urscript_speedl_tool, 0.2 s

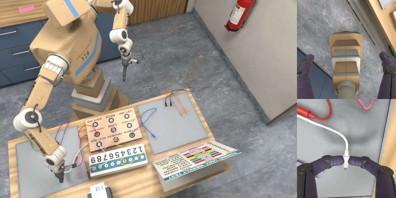R -448 1274 200, -17 99 -3, 19 0 -98, 5, tips 0 -12 129, 0 10 129. L -98 1123 820, 0 100 0, -26 0 -97, 126, tips 0 75 146, 0 -74 147. Base. Camera 1310, 3 88 48, 100 -3 0

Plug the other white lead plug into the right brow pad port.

speedl(in_tool([-0.018, -0.009, -0.112, 0.07, 0.48, -0.01]), a=5) # right
rq_move(255) # right
set_thumb([0.000, 0.000, 0.001]) # right
set_index([0.000, 0.000, 0.001]) # right
speedl(in_tool([-0.002, -0.002, -0.001, 0.00, 0.00, 0.00]), a=5) # left
rq_move(0) # left
set_thumb([0.000, 0.000, 0.000]) # left
set_index([0.000, 0.000, 0.000]) # left
set_base([0.000, 0.000, 0.00])
